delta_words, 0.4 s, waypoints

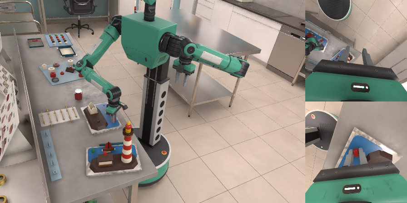R -151 1052 1291, 1 100 -1, -40 0 -92, 19. L 221 675 1197, -1 100 2, 78 2 -63, 40. Base. Camera 1085, 6 56 82, 100 -10 0

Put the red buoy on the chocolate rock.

R up 1 tipleft 1 open 12 L right 0 tipaway 0 B500500500
